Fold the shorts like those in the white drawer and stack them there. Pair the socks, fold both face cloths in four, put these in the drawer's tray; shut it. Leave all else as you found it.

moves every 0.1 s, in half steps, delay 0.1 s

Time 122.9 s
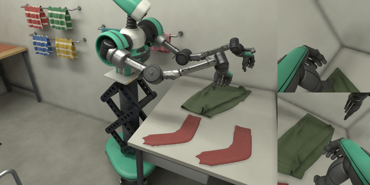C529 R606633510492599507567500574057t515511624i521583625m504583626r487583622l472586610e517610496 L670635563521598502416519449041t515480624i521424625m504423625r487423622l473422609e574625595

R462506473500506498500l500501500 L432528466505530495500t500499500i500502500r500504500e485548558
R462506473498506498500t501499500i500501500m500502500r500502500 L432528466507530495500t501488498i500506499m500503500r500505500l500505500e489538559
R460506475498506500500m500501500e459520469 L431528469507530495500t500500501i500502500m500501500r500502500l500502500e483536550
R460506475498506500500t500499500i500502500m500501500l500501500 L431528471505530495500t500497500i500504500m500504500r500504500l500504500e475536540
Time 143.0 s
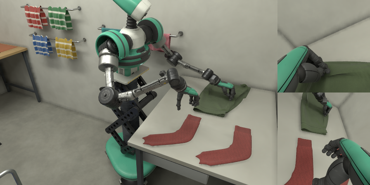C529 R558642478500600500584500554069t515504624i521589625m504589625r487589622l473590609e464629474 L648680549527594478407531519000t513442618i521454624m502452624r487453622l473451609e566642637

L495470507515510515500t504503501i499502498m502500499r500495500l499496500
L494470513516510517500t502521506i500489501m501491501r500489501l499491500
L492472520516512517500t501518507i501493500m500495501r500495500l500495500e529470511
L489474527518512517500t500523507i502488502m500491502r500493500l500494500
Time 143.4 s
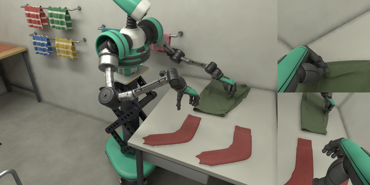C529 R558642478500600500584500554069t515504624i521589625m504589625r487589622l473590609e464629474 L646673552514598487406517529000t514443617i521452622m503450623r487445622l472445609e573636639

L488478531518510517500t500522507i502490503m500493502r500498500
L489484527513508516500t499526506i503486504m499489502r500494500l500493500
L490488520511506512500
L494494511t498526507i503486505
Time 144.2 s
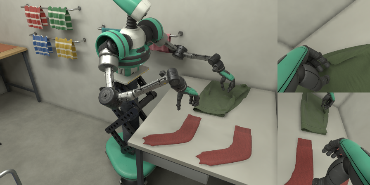C529 R558642478500600500584500554069t515504624i521589625m504589625r487589622l473590609e464629474 L643668559500600499407501538016t512469623i525438627m502439625r487438622l472436609e576632641

hold
L502500500t501499501i498500500
hold
Li499501500
L500500500t501500500
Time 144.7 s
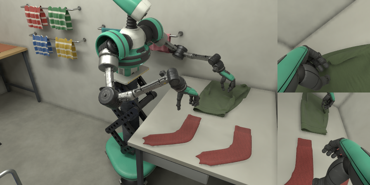C529 R558642478500600500584500554069t515504624i521589625m504589625r487589622l473590609e464629474 L643669559500600499407501538015t514468624i522438626m503439625r487438622l472436609e576632641

Lt501500500i499501499m501500500
hold
B500497502
B499487508
B497474515
B496463521
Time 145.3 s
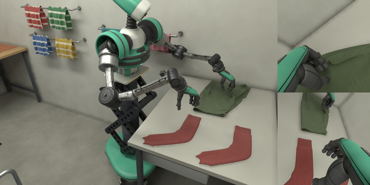C529 R558642477500600500583500555069t515504624i521589625m504589625r487589622l473590609e464629473 L643669560500600499407500537014t514468624i521439625m504439625r487438622l472436609e574632640

B495457525
B496456526
B496461523
B497471517
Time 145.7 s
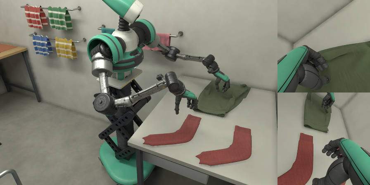C529 R553642468501600500579499561069t515504624i521589625m504589625r487589622l473590609e461629458 L632668556501600500405501530014t514468624i521439625m504439625r487438622l472436609e559632633

B498484510
R505498508498500500500
hold
R502498506
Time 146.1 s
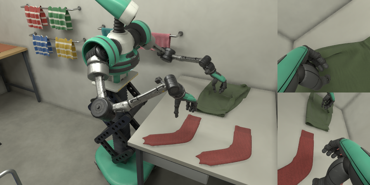C529 R552642464501600500577499563069t515504624i521589625m504589625r487589622l473590609e460629451 L628668555501600500404501527014t514468624i521439625m504439625r487438622l472436609e552632629

hold
hold
hold
hold
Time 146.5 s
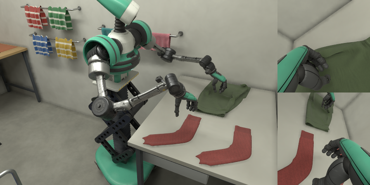C529 R553642465501600500577500563069t515504624i521589625m504589625r487589622l473590609e460629451 L628669555500600499404501527014t514468624i521439625m504439625r487438622l472436609e552632629

hold
L504500502500494500500t501502500i500497500m500497500r500497500l500498500
L506498502500486500500t501503500i500496500m500496500r500496500l500497500
L508498503500478500500t500506500i500493500m500493500r500493500l500493500
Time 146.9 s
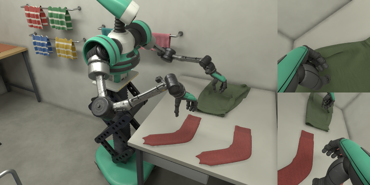C529 R553642465500600500577500563069t515504624i521589625m504589625r487589622l473590609e460629451 L629669556501600500403501525015t515469624i521438625m504438625r487438622l472435609e552632629

L512500505500472498500t500503500i500497500m500497500r500497500l500497500
L513500507500468498500t500507500i500493500m500494500r500494500l500493500
L513500507502468500500t500503500i500498500m500498500r500498500l500498500
L513500507502470500500t500508500i500493500m500493500r500493500l500493500
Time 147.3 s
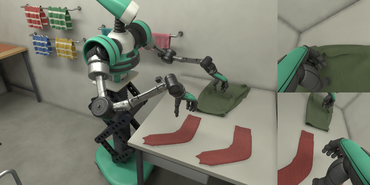C529 R552642465501600500577500563069t515504624i521589625m504589625r487589622l473590609e460629451 L631669557501600499400501506027t515474624i521432625m504432625r487431622l472430609e553633625

L513502507500470500500t500503500i500498500m500498500r500498500l500498500
L511502507500470498500t500507500i500493500m500493500r500493500l500493500
L511500509502470498500t500502500i500498500m500498500r500498500l500498500
L511502511502470500500t500507500i500493500m500493500r500493500l500493500
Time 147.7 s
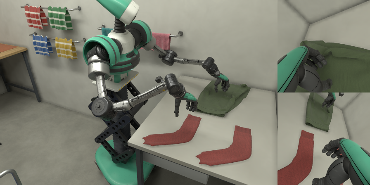C529 R552642465501600500577500563069t515504624i521589625m504589625r487589622l473590609e460629451 L634669558501600500401501484039t515480624i521426625m504426625r487426622l473424609e554633619

L511502511500470500500t500502500i500498500m500498500r500498500l500498500
L511502511500470500500t500507500i500493500m500493500r500493500l500495500
L509504511500470498500t500502500i500498500m500498500r500498500l500499500
L509504511502470498500t500507500i500494500m500494500r500493500l500493500
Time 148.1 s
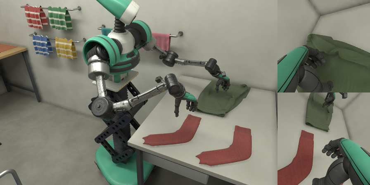C529 R552642465501600500577500563069t515504624i521589625m504589625r487589622l473590609e460629451 L636670560501600500407501462050t515485624i521421625m504421625r487420622l473418609e555633614

L509504511502470500500t500502500i500499500m500499500r500498500l500498500
L509502513500470500500t500507500i500494500m500494500r500494500l501497500
L507504513500470500500t501502500i500498500m500498500r500499500l500499500
L507506515500470500500t501507500i500493500m500493500r500494500l500496499
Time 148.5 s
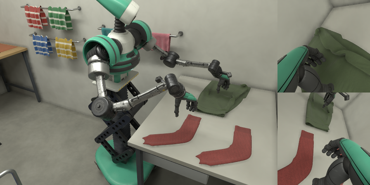C529 R552642465501600500577500563069t515504624i521589625m504589625r487589622l473590609e460629451 L638671563501600501418501442060t514491624i521416625m504416625r487415622l473414610e556632608

L507510513500470498500t500502500i500498500m500498500r500498500
L507514515502470498500t500506500i500494500m500493500r500493500l500493498
L507520517502470500500t500502500i500498500m500498500r500498500l500497499
L508522519500470500500t500507500i500493500m500493500r500493500l500494498
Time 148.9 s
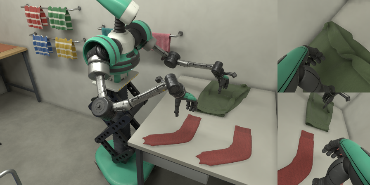C529 R552642465501600500577500563069t515504624i521589625m504589625r487589622l473590609e460629451 L639674567501600501435502424073t515497624i521409625m504409626r487408622l473407608e557630601

L507522517500472500500t500502500i500498500m500498500r500498500l499498499
L505520516500476500500t500507500i500494500m500493500r500493500l499494497
L505514512500482500500t500510499i500493500m500490500r500491500l499492496
L500508506500490500500t500509499l500494497
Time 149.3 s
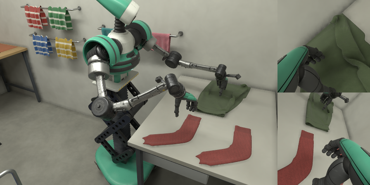C529 R552642465501600500577500563069t515504624i521589625m504589625r487589622l473590609e460629451 L641678570500600501450501413082t515502624i521405626m504404626r487404622l472404606e558628597

L500502502i500495499
Ll500499499
hold
Ll500499500
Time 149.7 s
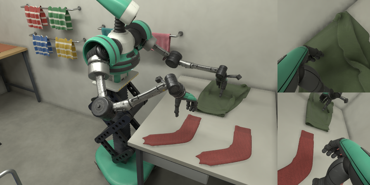C529 R552642465501600500577500563069t515504624i521589625m504589625r487589622l473590609e460629451 L641680571500600501454501411096t515511623i522397625m504396626r487396622l472398603e558628596

Ll500501501
hold
Ll500500501
E500502
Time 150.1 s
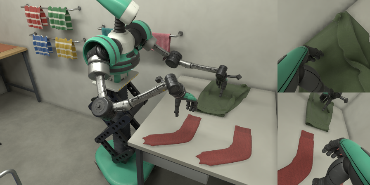C529 R552642465501600500577500563069t515504624i521589625m504589625r487589622l473590609e460629451 L641680571500600501454501411096t515511623i522396625m504395626r487396622l472398604e558628596

E493515
E483535
E476548
E479542
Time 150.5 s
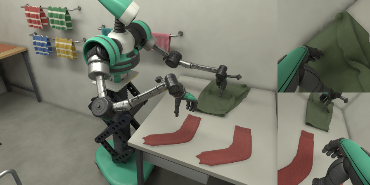C529 R552642465501600500577500563069t515504624i521589625m504589625r487589622l473590609e460629451 L641680571500600501454501411096t515511623i522396625m504395626r487396622l472398604e558628596

hold
hold
hold
hold
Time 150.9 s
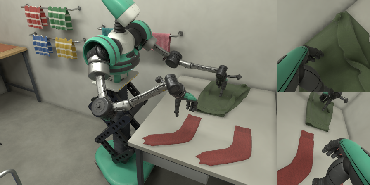C529 R552642465501600500577500563069t515504624i521589625m504589625r487589622l473590609e460629451 L641680571500600501454501411096t515511623i522396625m504395626r487396622l472398604e558628596

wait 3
L500500500
L500502500
L500502500
L500504500
hold
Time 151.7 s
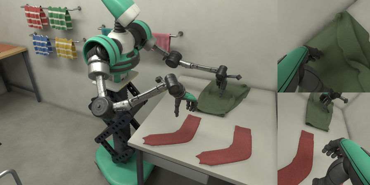C529 R552642465501600500577500563069t515504624i521589625m504589625r487589622l473590609e460629451 L641680571500600501454501411096t515511623i522396625m504395626r487396622l472398604e558628596

L500502500
L500502500
L500504500
L500504500
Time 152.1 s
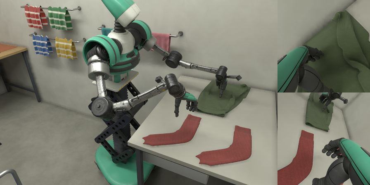C529 R552642465501600500577500563069t515504624i521589625m504589625r487589622l473590609e460629451 L641681571500600501454501411096t515511623i522396625m504395626r487396622l472398604e558628595

hold
L498502500
L498504500
L500504500
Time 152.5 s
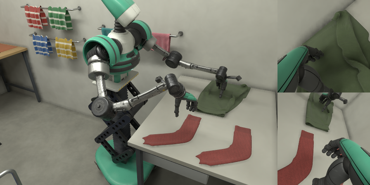C529 R552642465501600500577500563069t515504624i521589625m504589625r487589622l473590609e460629451 L641682571500600501454501411096t515511623i522396625m504395626r487396622l472398604e558628595

L500502500
L500502500
L500504500
L500502500
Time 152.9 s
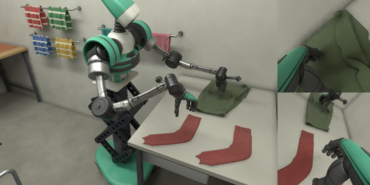C529 R552642465501600500577500563069t515504624i521589625m504589625r487589622l473590609e460629451 L641682571500600501454501411096t515511623i522396625m504395626r487396622l472398604e558628595

hold
hold
L498500500
L493502497500502500500
L491502494500504500500
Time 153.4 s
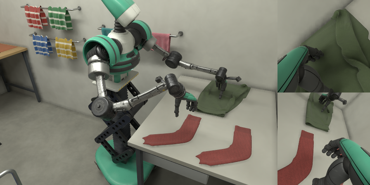C529 R552642465501600500577500563069t515504624i521589625m504589625r487589622l473590609e460629451 L641683571500600501454501411096t515511623i522396625m504395626r487396622l472398604e558628595

L486504492500508500500
L482504491500510500500
L480504491500510500500
L482504491500510498500
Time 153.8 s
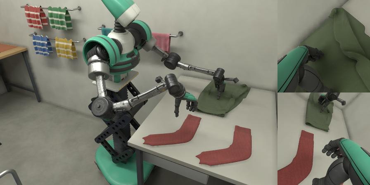C529 R552642465501600500577500563069t515504624i521589625m504589625r487589622l473590609e460629451 L637684569501600501448502415096t515511623i522396625m504395626r487396622l472398604e555632598

L482504491500510500500
L482504493500510500500
L483504495500510500500
L485504497500510500500
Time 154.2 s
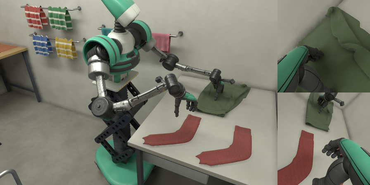C529 R552642465501600500577500563069t515504624i521589625m504589625r487589622l473590609e460629451 L634685567502600501442502418096t515511623i522396625m504395626r487396622l472398604e553635601

L485504497500510500500
L485504497500510500500m500501500
L484504499500512502500
L484504501500512502500
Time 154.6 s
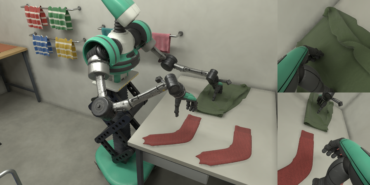C529 R552642465501600500577500563069t515504624i521589625m504589625r487589622l473590609e460629451 L631685566502600501435502424096t516511623i522396625m504395625r487396622l472398604e551638605

L486504502500512500500
L486504502500514500500t498499500m500502500
L486504502500514500500
L486504501500514500500t497499500
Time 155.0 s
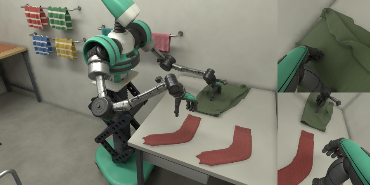C529 R552642465501600500577500563069t515504624i521589625m504589625r487589622l473590609e460629451 L628685567502600501429502429096t517510624i521396625m504395625r487396622l472398604e549639609

L486504502500514502500m500502500
L486506502500514502500t496500499
L486504502500512500500
L487504504502514500500
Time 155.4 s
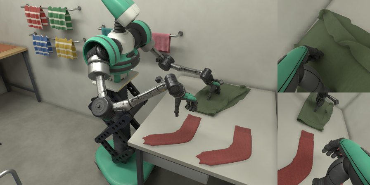C529 R552642465501600500577500563069t515504624i521589625m504589625r487589622l473590609e460629451 L626685567502600501423502436096t516510623i521396625m504395625r487396622l472398604e548641613

L487504504502514500500
L487504504500512500500t498499500
L491504504500510502500t498497500
L492504503500508502500t498496501
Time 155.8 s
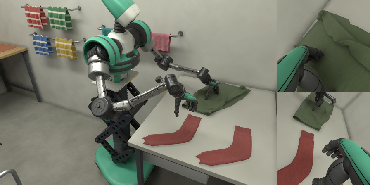C529 R552642465501600500577500563069t515504624i521589625m504589625r487589622l473590609e460629451 L623685568502600501417502444096t515509623i521396625m504395625r487396622l472398604e546642618

hold
L498504502500502500500
Lt497498500m501502501
hold
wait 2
